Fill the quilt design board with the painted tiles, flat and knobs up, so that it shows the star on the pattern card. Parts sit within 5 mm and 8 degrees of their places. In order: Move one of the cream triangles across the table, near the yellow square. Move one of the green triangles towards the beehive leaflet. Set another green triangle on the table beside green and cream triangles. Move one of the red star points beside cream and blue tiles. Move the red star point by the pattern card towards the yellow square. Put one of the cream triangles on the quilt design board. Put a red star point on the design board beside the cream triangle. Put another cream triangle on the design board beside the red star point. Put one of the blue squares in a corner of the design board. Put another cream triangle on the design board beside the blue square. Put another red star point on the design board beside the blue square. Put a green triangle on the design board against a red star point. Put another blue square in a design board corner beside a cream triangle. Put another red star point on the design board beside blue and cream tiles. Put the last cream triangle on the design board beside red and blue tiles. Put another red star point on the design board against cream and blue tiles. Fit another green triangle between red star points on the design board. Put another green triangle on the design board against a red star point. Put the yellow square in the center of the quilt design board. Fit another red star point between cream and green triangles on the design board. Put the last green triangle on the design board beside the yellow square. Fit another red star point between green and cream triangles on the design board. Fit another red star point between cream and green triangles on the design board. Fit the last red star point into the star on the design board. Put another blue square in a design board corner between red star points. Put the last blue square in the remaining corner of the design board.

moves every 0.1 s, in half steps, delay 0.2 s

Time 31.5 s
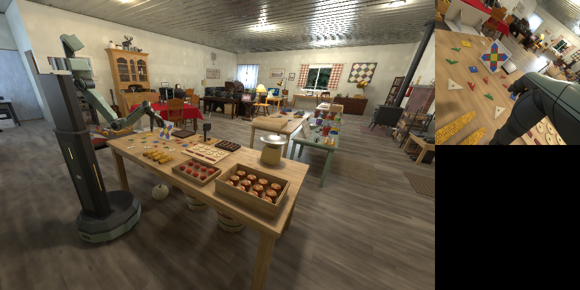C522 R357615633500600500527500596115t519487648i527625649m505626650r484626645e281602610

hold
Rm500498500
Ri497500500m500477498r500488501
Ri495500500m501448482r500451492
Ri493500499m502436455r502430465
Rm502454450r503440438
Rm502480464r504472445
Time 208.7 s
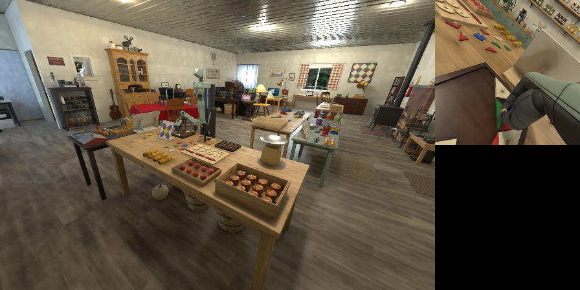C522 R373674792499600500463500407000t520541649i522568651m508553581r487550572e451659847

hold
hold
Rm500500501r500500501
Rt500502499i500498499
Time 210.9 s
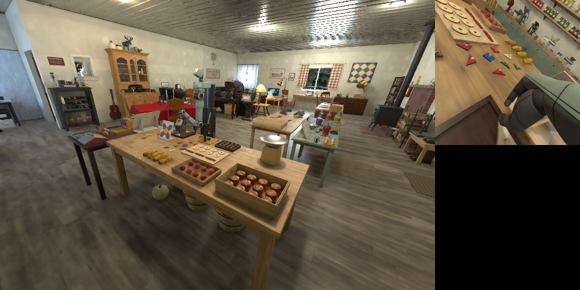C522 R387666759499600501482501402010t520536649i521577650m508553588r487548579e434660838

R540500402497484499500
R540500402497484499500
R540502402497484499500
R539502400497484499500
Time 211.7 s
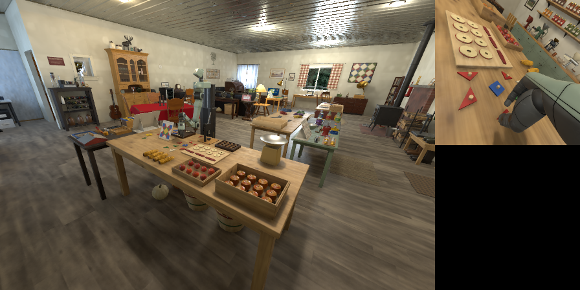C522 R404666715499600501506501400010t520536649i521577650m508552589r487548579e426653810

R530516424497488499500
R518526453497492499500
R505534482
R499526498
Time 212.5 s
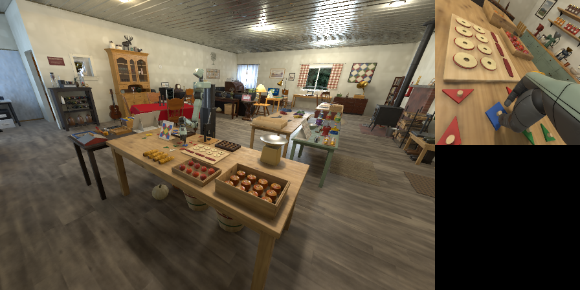C522 R412673696499600500517500401010t520536649i521577650m508552589r487548579e426650800

R500528500
R500530500
R500522500
R500512500
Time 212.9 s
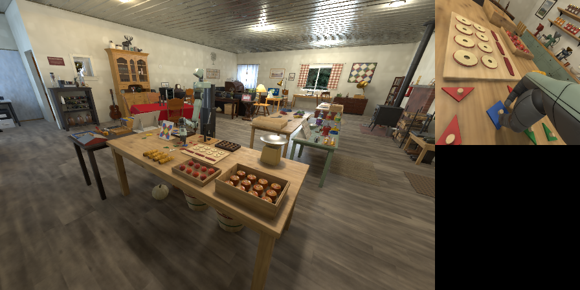C522 R412677696499600500517500401010t520536649i521577650m508552589r487548579e426650802

hold
hold
Rt500502500
Rt500505500i501496500
hold
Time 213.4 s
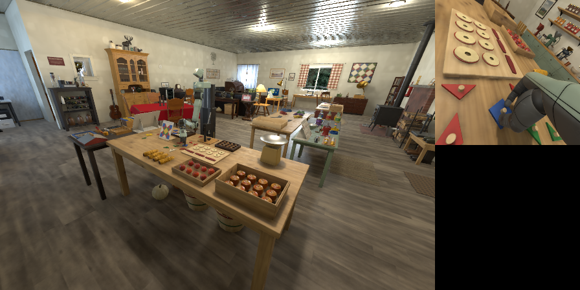C522 R412679696499600500517500401009t520536649i521577650m508552589r487548579e426651802

Rt499505500
Rt500504500i500496500
Rt500504500
Rt500504500i500496500
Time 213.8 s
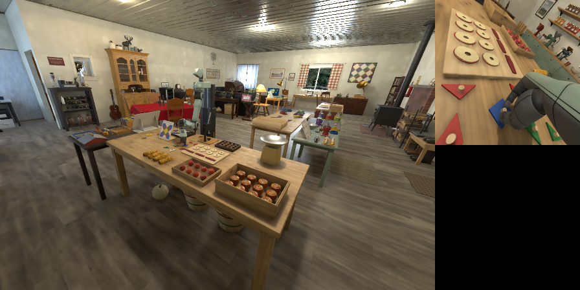C522 R412679696499600500517500401001t519542649i522572650m508552589r487548579e426651802

Rt500501499i500499499
Rt501505498i501496498m500500498r500500498
Rm500500496r500500496
R500496500
R500476500t500504499m500500496r500500496
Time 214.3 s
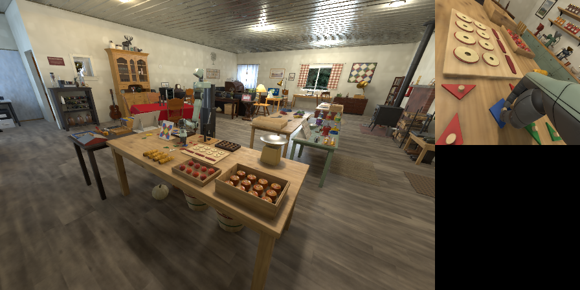C522 R412679696499600500517500401000t520544648i522571649m508552588r487548578e426651802

R498452505m500500496r500500497
R492444532500504500500m500500496r500501497
R484450562500510500500
R476468585500512500500
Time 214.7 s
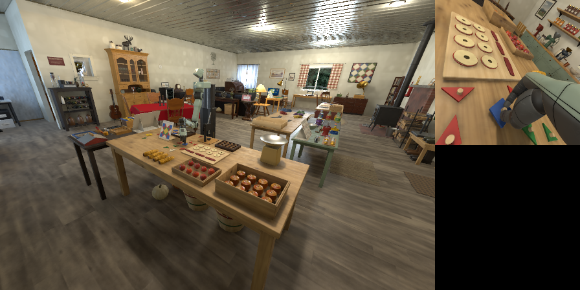C522 R411672697499600499516500401000t519544648i522571649m508553583r487549574e426650802

R472484595502512499500m500500498r500501499
R473496597502514499500
R473500597503514501500
R471502598503514501500
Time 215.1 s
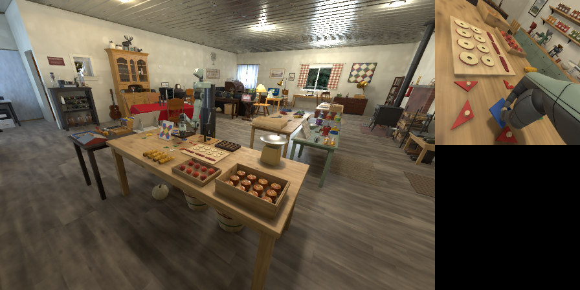C522 R406666716499600499507499400000t519544648i522571649m508553580r487550572e427655816

R472502600502514499500
R472502600502514499500
R471502598504514500500
R471502598504514500500
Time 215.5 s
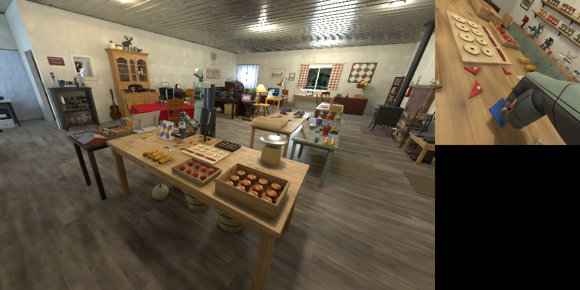C522 R400666737499600498496498400000t519544648i522571649m508553580r487550572e432659831

R473502597502514499500
R474502590502512499500
R478504575503510501500
R486516548503506501500
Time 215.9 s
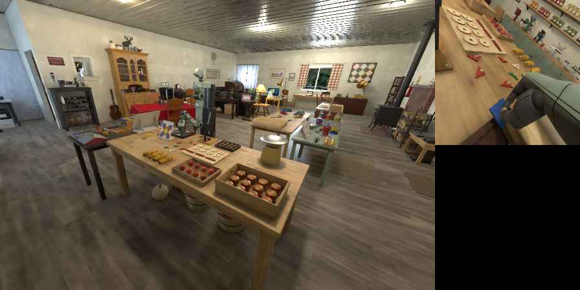C522 R394666758500600499486498401000t519544648i522571649m508553580r487550572e439660844

R494526520
R498520505503502501500
hold
hold
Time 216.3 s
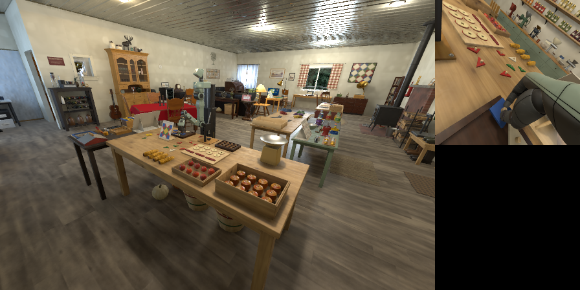C522 R392669767499600499482499402000t519544648i522571649m508553580r487550572e444660848

hold
R499510503500504500500
R500518504500506500500
R500518504500504500500
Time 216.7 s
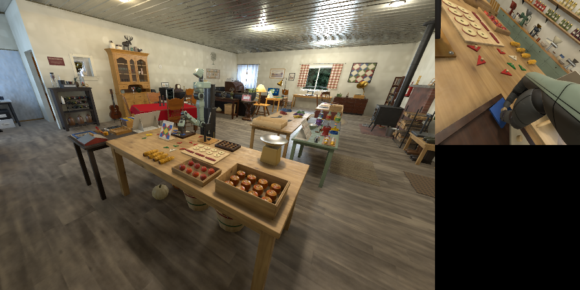C522 R392670767499600500481500402000t519544648i522571649m508553580r487550572e445659849

R501514502
R500512500
R499508498
R498504496500504500500
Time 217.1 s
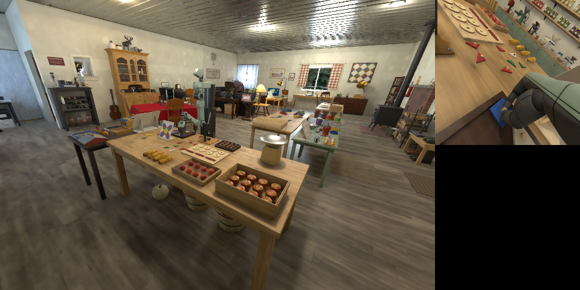C522 R392673768499600500478500402000t519544648i522571649m508553580r487550572e447659851

R499504492500508500500
hold
R499502498
hold
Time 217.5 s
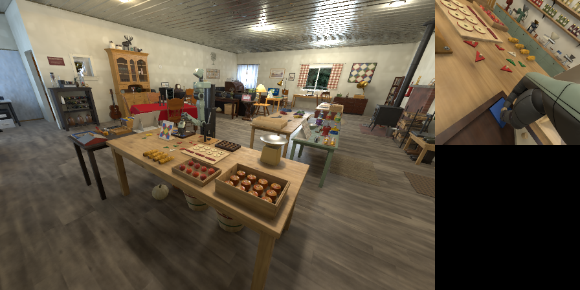C522 R392675767499600500475500403000t519544648i522571649m508553580r487550572e447659851

hold
Rt501503499i500497499
R500498500t500501500i500499500
Rt500499500i500501500
hold
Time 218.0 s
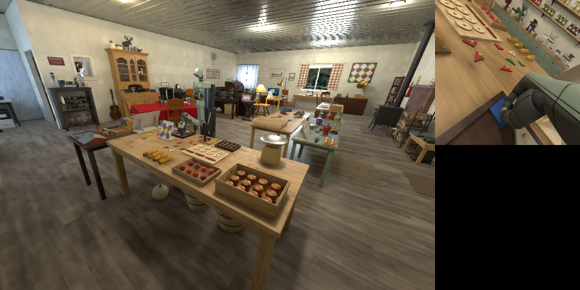C522 R391675767499600500475500403000t520544648i522571649m508553580r487550572e447659851

Rt500499500i500501500
Rt500499500i500501500
Rt500497500i499503500
R500494500t500497500
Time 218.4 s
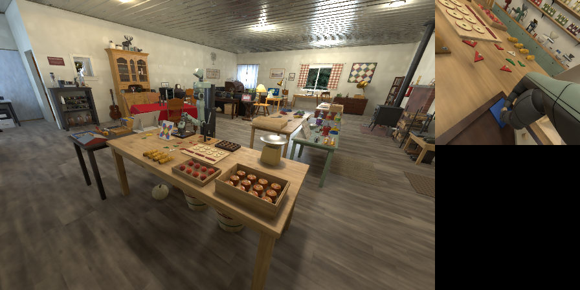C522 R391674767499600500475500403001t519542648i522572650m508553580r487550572e447659851

R502474495500502500500t500495500i499503500m500500503r500499503
R504456483500506500500m500501505r500499506
R509462457500516500500r500499506
R513478431500526500500m499501504r500499504
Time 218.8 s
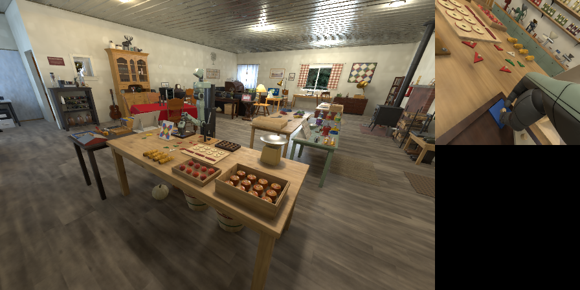C522 R392671766499600500474499404007t519538648i521576650m508553581r487550573e444660849

R518488416500532500500t500499500r500499503
R519494409500534500500m500500503
R519498404498534501500r500500501
R519498404497536499500m500500502
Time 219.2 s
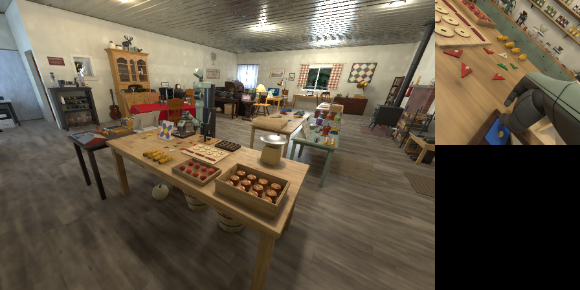C522 R395666750499600501455500411009t519536648i521576650m508553586r487548579e437660838

R519498404497536499500m500500502
R519500404498536501500m500499502
R521500403498536501500
R520500406498534501500
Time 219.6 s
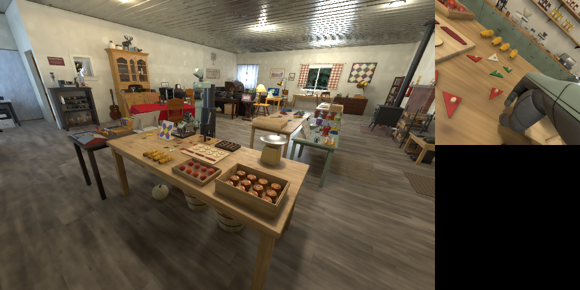C522 R399666729499600500432500427010t519536648i521576650m508553589r487548580e434657820

R520500406498534501500
R519500404498536501500
R518498407498536501500
R519498409498534501500
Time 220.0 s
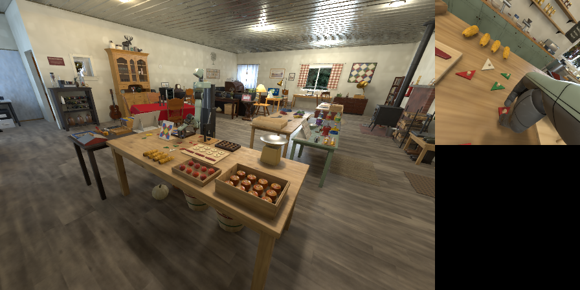C522 R403666708499600500415499448009t519536648i521576650m508552590r487548580e435650799

R517500414498530501500
R516500421498528501500
R514502428497528499500
R513506435497524499500
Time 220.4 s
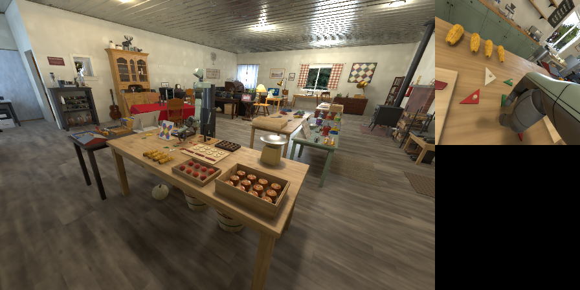C522 R407666688499600500404499471009t519536648i521576650m508552590r487548580e438638779

R510510443500520500500
R510516452500516500500
R506526473497510499500
R501532493
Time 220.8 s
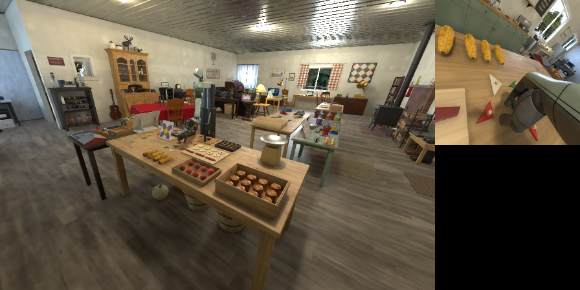C522 R409668674499600501401499489009t519536648i521576650m508552590r487548580e440624765

R498520501
R498506501
R500500500500500500500
hold
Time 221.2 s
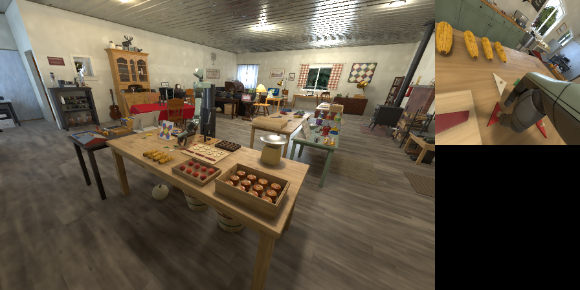C522 R410673672499600500400499492009t519536648i521576650m508552590r487548580e440624765

R500500500
R499506503
R500518500
R502528499
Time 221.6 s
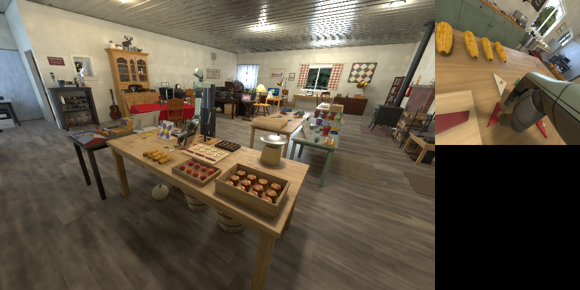C522 R410673672499600500400499492009t519536648i521576650m508552590r487548580e440624765

R502528499
R500522500
hold
hold
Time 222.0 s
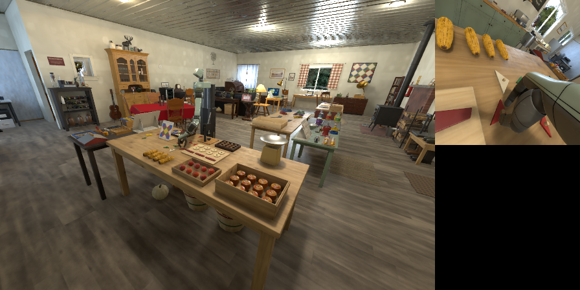C522 R410678672499600500400499492009t519536648i521576650m508552590r487548580e440624765

Ri500501500
Rt500503500i500498500
Rt500504500i500497500
hold
Rt500504500i500497500
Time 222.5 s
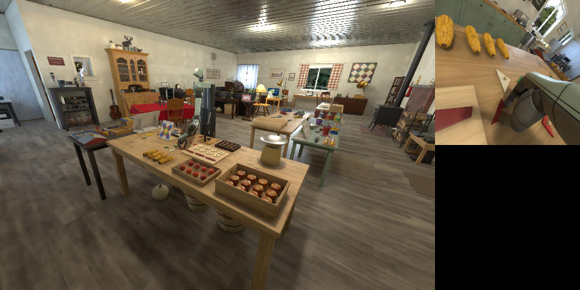C522 R410679672499600500400499492007t519538648i521575650m508552590r487548580e440624765

Rt500504500i500497500
Ri500497500
Rt500504500i500497500
Rt500499500i500501500
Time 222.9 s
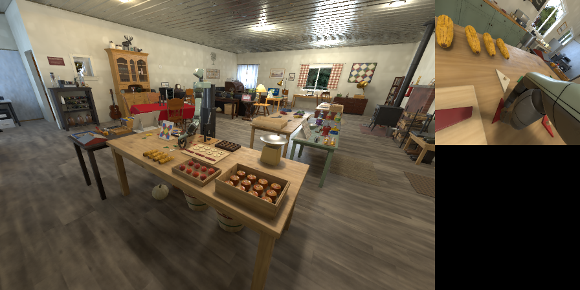C522 R410679672499600500400499492000t519543649i521571650m508552590r487548580e440624765

Rt501503499i501497499m500500499r500500499
Rt501504499i501496499m500499496r500500496
R500482500
R501456502t500504499m500500496r500500496
R498448514500494500500t500504499i500496499m500500496r500500497
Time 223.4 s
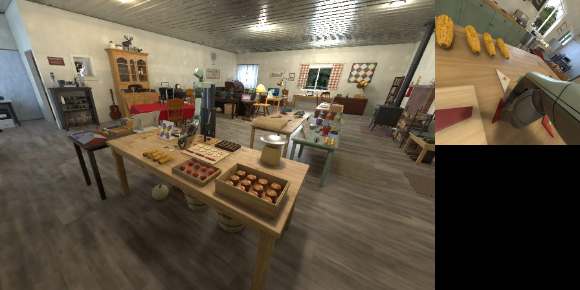C522 R410678672499600500400499492000t520543649i522571650m508552586r487548576e440624765

R495458533500486500500m500500496r500501497
R493468544500482500500m500500497
R492476552502478499500
R492488560502474499500t501505499m500501498r500501498
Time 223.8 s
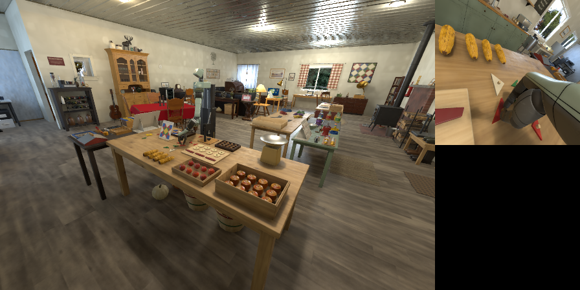C522 R409668678499600499401499484000t519543648i521571650m508552582r487549573e439631772

R491496569503470501500
R488498577503466501500
R488500582502466499500
R488502582500466500500
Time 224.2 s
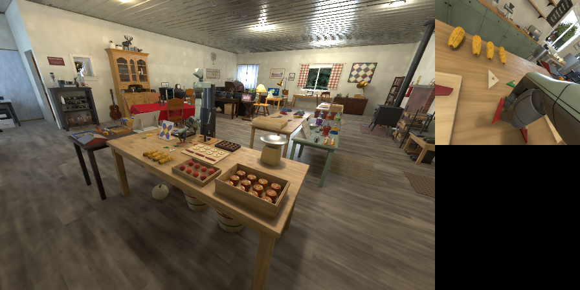C522 R407666693499600500408499462000t519544649i521571650m508553580r487550571e437643787

R488502582500464500500
R488502582502464499500
R488502582502466499500
R488502582502466499500
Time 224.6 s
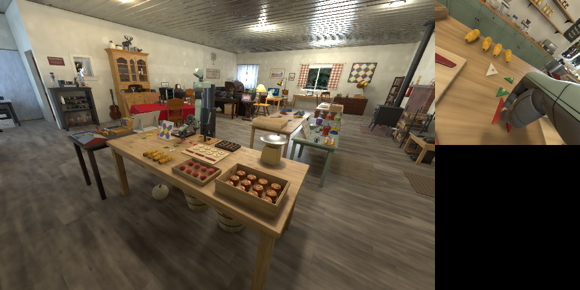C522 R405666711499600499421499438000t519544649i521571650m508553580r487550571e435653807

R488500582503464501500
R490500581503464501500
R490502581502466499500
R487502580502466499500
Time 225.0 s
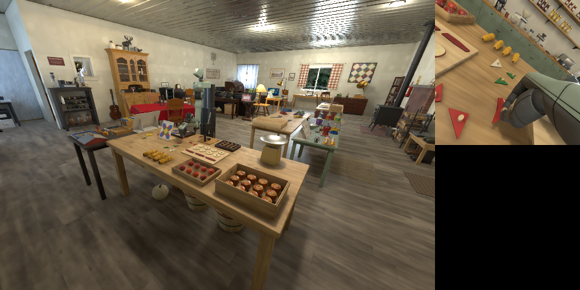C522 R402666729498600500441499419000t519544649i521571650m508553580r487550571e434658824

R487500580502466499500
R488500582502466499500
R488502582502466499500
R489502579502464499500
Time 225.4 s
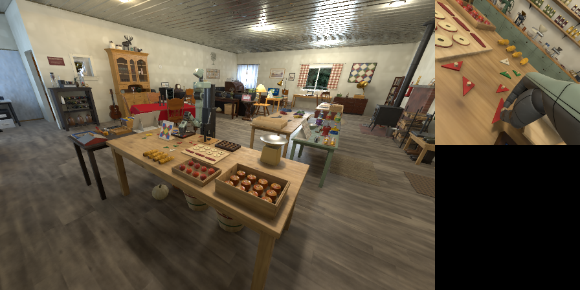C522 R400666747499600499464499407000t519544649i521571650m508553580r487550571e437660839

R489500579502464499500
R487500580502466499500
R487502580502466499500
R488502573502468499500
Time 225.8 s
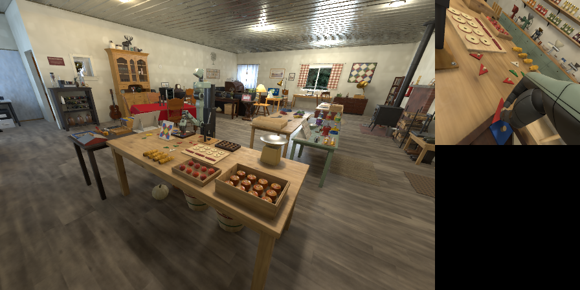C522 R398666764499600499490499400000t519544649i521571650m508553580r487550571e443660847

R491506559504474500500
R493518534504486500500
R497526512504494498500
R499518503
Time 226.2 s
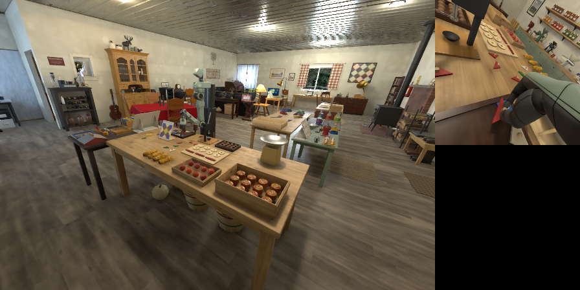C522 R396667777498600498509499400000t519544649i521571650m508553580r487550571e446659848

hold
hold
R499508503
R499516503500502500500
